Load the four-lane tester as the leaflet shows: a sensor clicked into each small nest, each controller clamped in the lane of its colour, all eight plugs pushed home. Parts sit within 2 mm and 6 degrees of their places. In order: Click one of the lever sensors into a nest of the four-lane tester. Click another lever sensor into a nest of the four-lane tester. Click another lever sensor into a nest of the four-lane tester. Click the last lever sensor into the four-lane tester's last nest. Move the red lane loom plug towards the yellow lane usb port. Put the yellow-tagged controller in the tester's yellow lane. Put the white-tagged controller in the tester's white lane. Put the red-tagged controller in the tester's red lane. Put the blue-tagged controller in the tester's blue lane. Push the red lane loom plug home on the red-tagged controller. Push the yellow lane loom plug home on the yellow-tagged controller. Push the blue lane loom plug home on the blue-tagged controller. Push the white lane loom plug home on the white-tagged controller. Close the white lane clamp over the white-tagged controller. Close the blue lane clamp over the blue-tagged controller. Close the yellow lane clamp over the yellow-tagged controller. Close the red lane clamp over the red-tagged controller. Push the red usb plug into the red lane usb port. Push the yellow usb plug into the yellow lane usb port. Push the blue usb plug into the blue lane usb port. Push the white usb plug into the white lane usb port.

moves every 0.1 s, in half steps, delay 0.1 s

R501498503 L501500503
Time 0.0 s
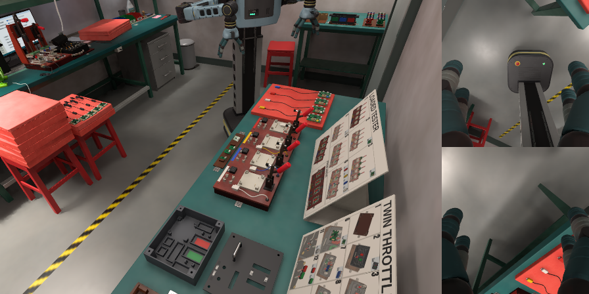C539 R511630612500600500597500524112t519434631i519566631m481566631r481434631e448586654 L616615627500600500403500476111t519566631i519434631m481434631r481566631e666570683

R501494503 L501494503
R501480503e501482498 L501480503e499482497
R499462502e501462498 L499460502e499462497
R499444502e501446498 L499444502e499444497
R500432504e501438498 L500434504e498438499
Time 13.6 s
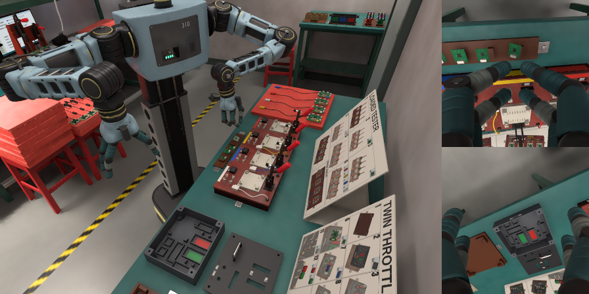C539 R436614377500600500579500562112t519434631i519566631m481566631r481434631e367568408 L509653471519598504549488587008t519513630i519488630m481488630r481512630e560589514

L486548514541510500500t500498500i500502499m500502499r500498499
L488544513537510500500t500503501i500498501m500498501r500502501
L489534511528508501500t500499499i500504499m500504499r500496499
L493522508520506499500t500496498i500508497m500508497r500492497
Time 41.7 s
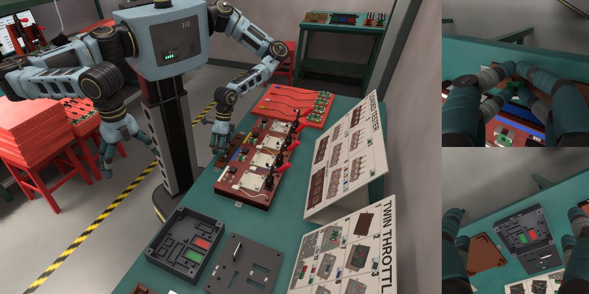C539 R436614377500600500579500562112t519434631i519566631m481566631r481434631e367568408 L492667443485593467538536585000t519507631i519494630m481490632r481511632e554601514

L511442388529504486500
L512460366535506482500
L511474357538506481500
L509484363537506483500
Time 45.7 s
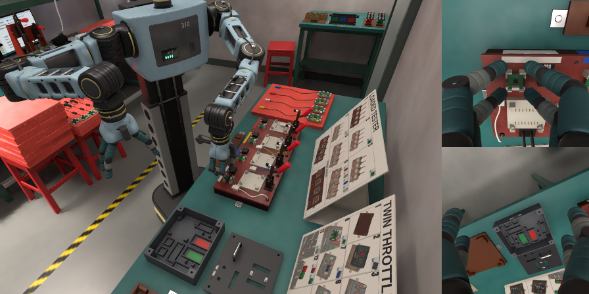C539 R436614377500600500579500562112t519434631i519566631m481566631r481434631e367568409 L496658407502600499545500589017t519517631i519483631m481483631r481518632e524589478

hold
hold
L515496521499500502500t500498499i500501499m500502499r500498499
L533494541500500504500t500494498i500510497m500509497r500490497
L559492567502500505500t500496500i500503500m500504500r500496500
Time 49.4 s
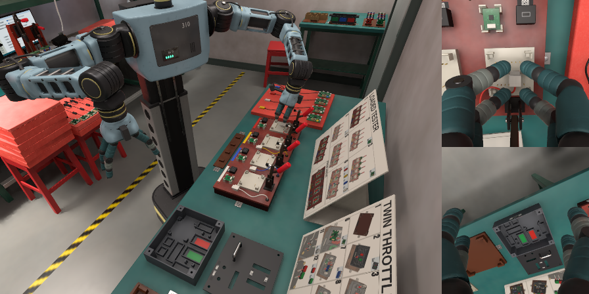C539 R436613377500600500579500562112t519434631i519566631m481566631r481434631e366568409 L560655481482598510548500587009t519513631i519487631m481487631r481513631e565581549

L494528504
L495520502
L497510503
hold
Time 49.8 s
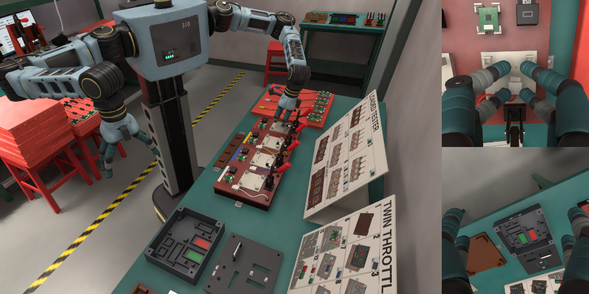C539 R436613377500600500579500562112t519434631i519566631m481566631r481434631e366568409 L559660481482598510548500587009t519513631i519487631m481487631r481513631e565582549

hold
Lt500495500i500505500m500504500r500495500
hold
Lt500495500i500505500m500504500
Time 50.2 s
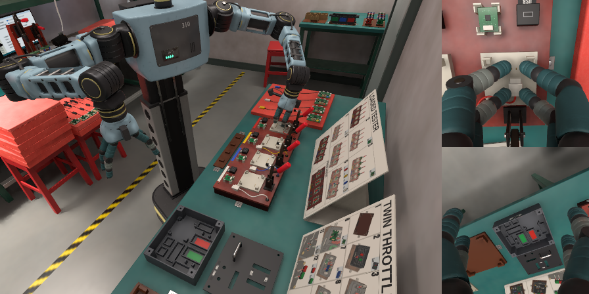C539 R436613377500600500579500562112t519434631i519566631m481566631r481434631e366568409 L559660481482598510548500587005t519510631i519489631m481488631r481512631e565582549

Lt500495500i500505500m500505500r500494500
Li500505500m500505500
L499502502i500504500m500505500r500494500
Lt500498499i500503499m500502499r500497499
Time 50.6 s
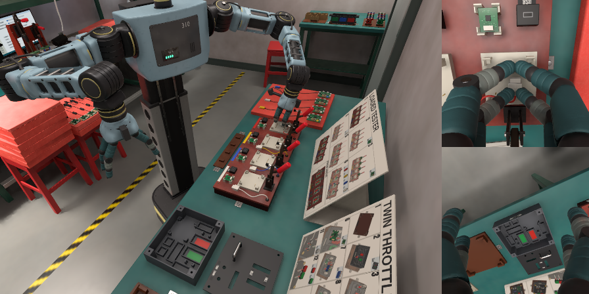C539 R436613377500600500579500562112t519434631i519566631m481566631r481434631e367568409 L559660482482598510548500587000t519506631i519493632m481491631r481508632e565582549

Lt500496498i500506497m500505497r500494497
Lm500505497
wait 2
L497490501500498500500
L496478498500494500500i500505497
L493474495500484500500t500497498
L489478491500474500500i500504498
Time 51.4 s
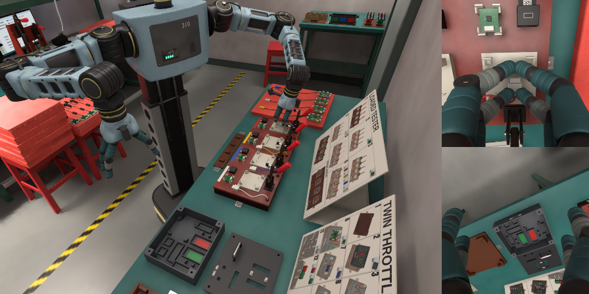C539 R436614377500600500579500562112t519434631i519566631m481566631r481434631e367568408 L559659481482598510548500588000t519506631i519493631m481491631r481508631e565582549

L482486486500464500500
L479492483500456500500t500498499
L478496480501450498500
L479498478499448497500i500504498e501498492
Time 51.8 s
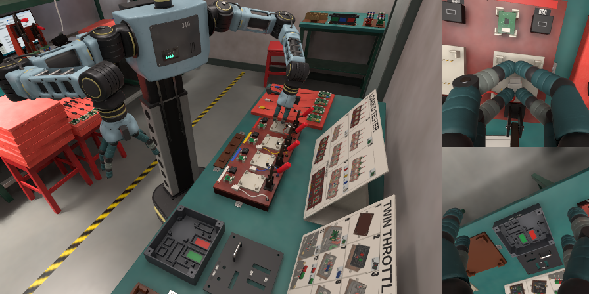C539 R436613377500600500579500562112t519434631i519566631m481566631r481434631e366568409 L556656479481598506529500596000t519506631i519493631m481491631r481508631e565582549

L479498478499448497500
L480498479499448497500
L480498479498448499500
L480498479498448499500
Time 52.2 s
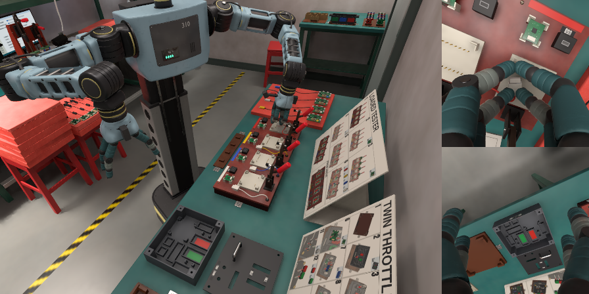C539 R436613377500600500579500562112t519434631i519566631m481566631r481434631e366568409 L553656475481598501500499600000t519506631i519493631m481491631r481508631e565582549

L480500479498450499500
L482500480501448498500
L483500482498448499500
L485500483497448501500t500498499
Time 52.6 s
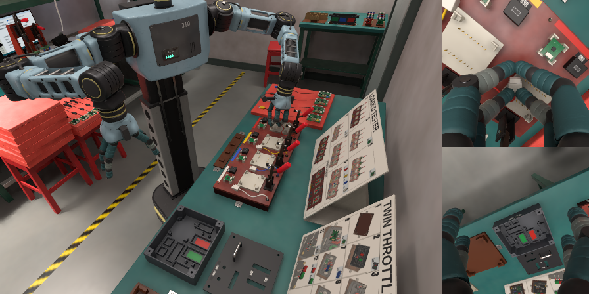C539 R436613377500600500579500562112t519434631i519566631m481566631r481434631e366568409 L551656472482598496475500597000t519506631i519493631m481491631r481508631e565582548

L488500487495448502500
L492500488495448502500
L495502491494450504500
L495502491494450504500
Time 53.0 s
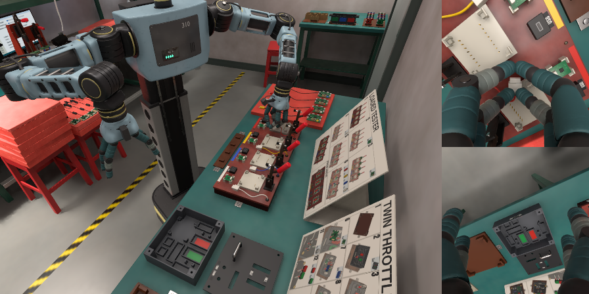C539 R436613377500600500579500562112t519434631i519566631m481566631r481434631e366568409 L549656469484598489449501586000t519506631i519493631m481491631r481508631e565583549

L497504492491450505500i500503498
L499504493491450505500t500498499
L498504495491448505500
L500502496491448505500
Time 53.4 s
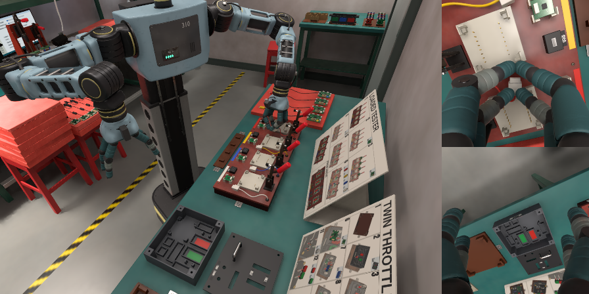C539 R436613377500600500579500562112t519434631i519566631m481566631r481434631e366568409 L548657467485597481427502568000t519506631i519493630m481491631r481508631e564584551

L500504496491450505500
L500504496491450505500e498496514
L500504496491450505500
L499506497491450505500
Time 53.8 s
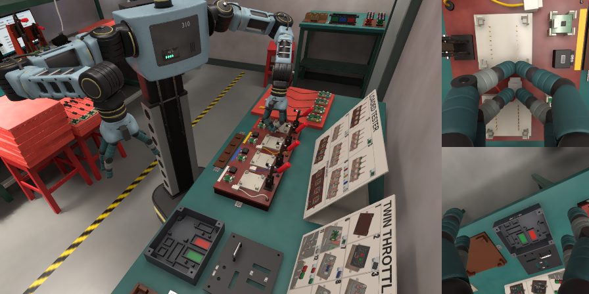C539 R436613377500600500579500562112t519434631i519566631m481566631r481434631e366568409 L548657466489596474411502545000t519506630i519493630m481491631r481508631e564584553

L498508499489454506500
L500510500489458506500
L499516502488470504500
L499520502488482504500
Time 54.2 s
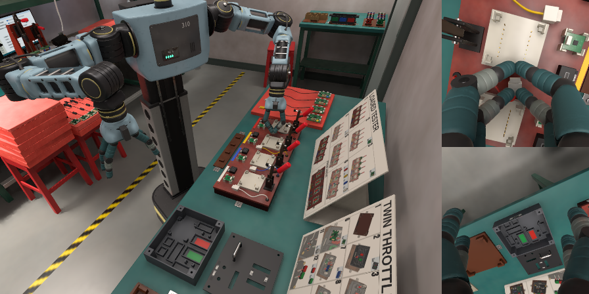C539 R436613377500600500579500562112t519434631i519566631m481566631r481434631e367568409 L549659465494594466402501518000t519506630i519493630m481491631r481508631e563584556

hold
hold
hold
hold
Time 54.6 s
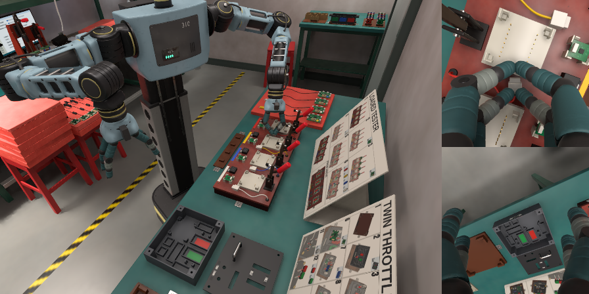C539 R436613377500600500579500562112t519434631i519566631m481566631r481434631e367568409 L548661465495592461401500512000t519506630i519493630m481491631r481508631e563584557

hold
Lt500500499i500502499m500504498r500496498
L499500502t500507500i500495500m500498499r500503499
Lt500513501i500488501m500491500r500510500
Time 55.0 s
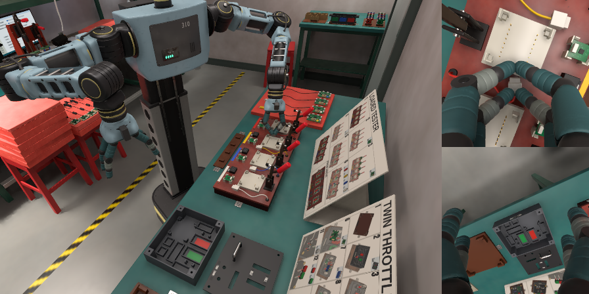C539 R436614377500600500579500562112t519434631i519566631m481566631r481434631e367568408 L548661465495592461401500512000t519506630i519493630m481491631r481508631e563584557

Lt500514501i500486501m500489500r500512500
hold
Lt500504500i500495500
hold
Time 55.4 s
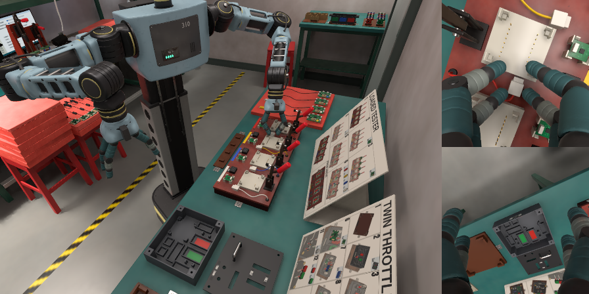C539 R436613377500600500579500562112t519434631i519566631m481566631r481434631e367568409 L549661465495592461401500512023t519520631i519481631m481482631r481518631e563584557

hold
hold
Lt500499500i500501500
hold
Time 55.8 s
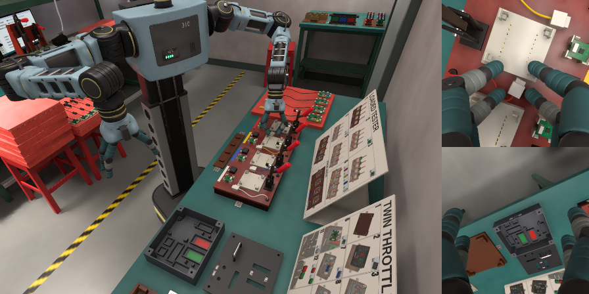C539 R436613377500600500579500562112t519434631i519566631m481566631r481434631e367568409 L548661465495592461401500512025t519521631i519479631m481480631r481520631e563584557

L499496502t500505500i500495500m500494500r500506500
L498480510t500517500i500483500m500482500r500518500
L499460519500502500500t500517500i500483500
L500448530501512498500
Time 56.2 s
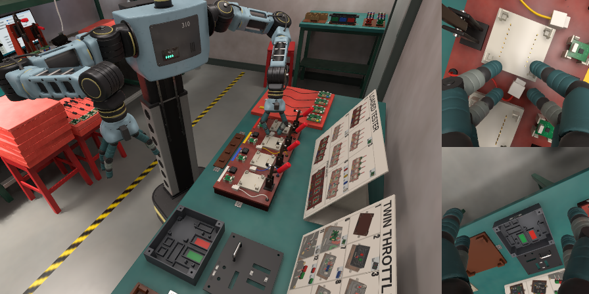C539 R436614377500600500579500562112t519434631i519566631m481566631r481434631e367568409 L548660465495592461401500512043t519530631i519471631m481471631r481529631e562583559

L501448535502524494500
L502460538505536493500
L503472536506544490500
L503482534506548490500
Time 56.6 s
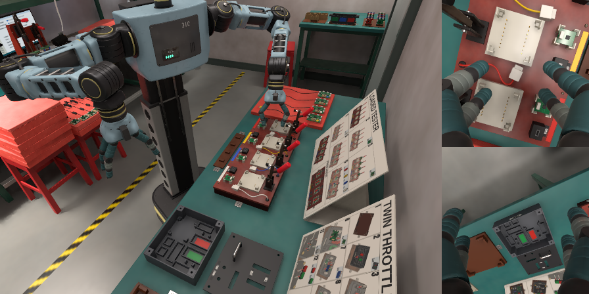C539 R436613377500600500579500562112t519434631i519566631m481566631r481434631e367568409 L549653470494592462403502522059t519538631i519463631m481463631r481537631e562579563

L502490531506550490500
L502492531506550490500
L502494531506552490500
L502494533506550490500
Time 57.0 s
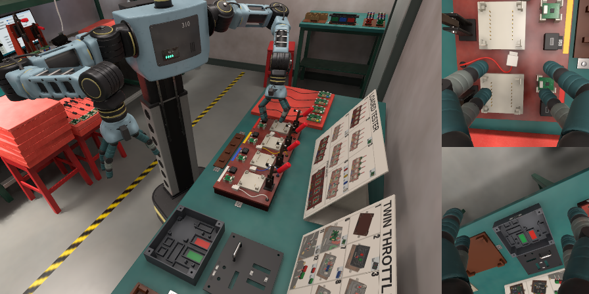C539 R436613377500600500579500562112t519434631i519566631m481566631r481434631e367568408 L549651475490594468412507547059t519538631i519463631m481462631r481537631e561576566

L502494533506550490500
L502494533506550490500
L503494534506550490500
L503494534507550488500
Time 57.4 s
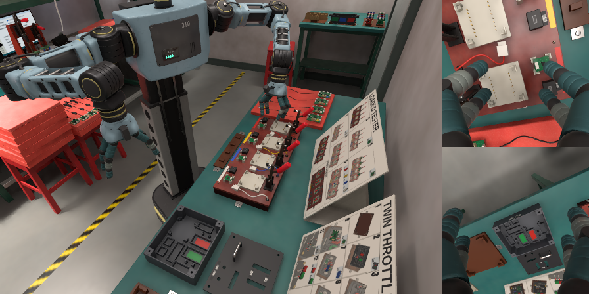C539 R436613377500600500579500562112t519434631i519566631m481566631r481434631e367568408 L549650480487596474429510570059t519538631i519463631m481462631r481537631e560575568

L505494535507550488500
L503494534507550488500
L505494535508550490500
L505494535506550490500
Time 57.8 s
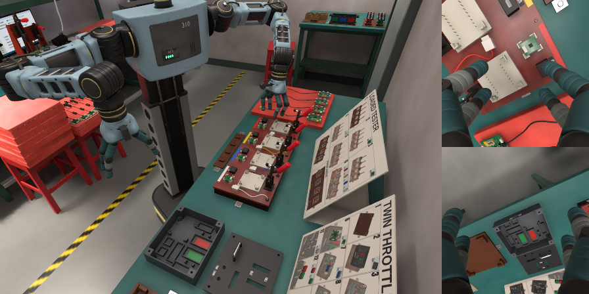C539 R436613377500600500579500562112t519434631i519566631m481566631r481434631e367568408 L550649486488598482455511589059t519538631i519463631m481462631r481537631e559573570

L507494535506550490500
L509496536506550490500
L511496537507550488500
L513496536507550488500
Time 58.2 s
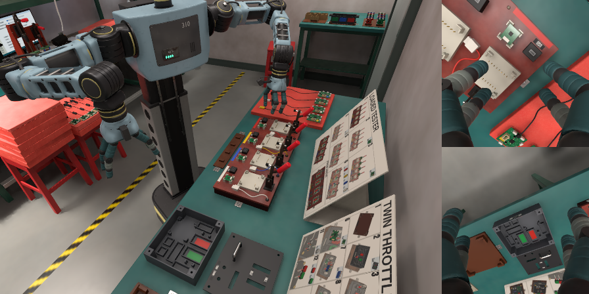C539 R436613377500600500579500562112t519434631i519566631m481566631r481434631e367568408 L552648492489599488482510598059t519538631i519463631m481462631r481537631e558572572

L516496535507550488500
L520496536506550490500
L524496536506550490500
L535498536506550490500
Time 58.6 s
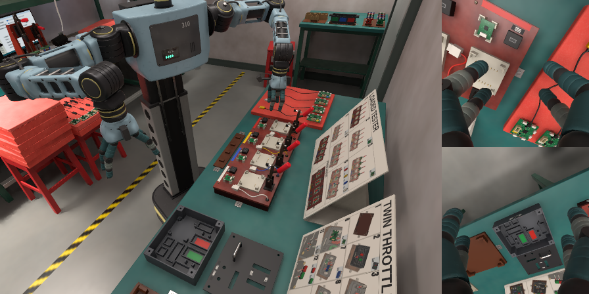C539 R436613377500600500579500562112t519434631i519566631m481566631r481434631e367568408 L554648496493600494507507600059t519538631i519463631m481462631r481537631e558570573

L550502536506548490500
L581508529504540491500
L611514519500528494500
L634518512497514497500
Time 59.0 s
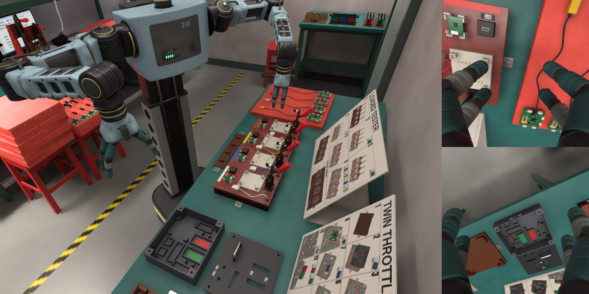C539 R436613377500600500579500562112t519434631i519566631m481566631r481434631e367568408 L564648502498600498535503594059t519538631i519463631m481462631r481537631e556569575

L643522505496504498500
L640530501496498500500
L633536498496496500500
L598546499e520528456
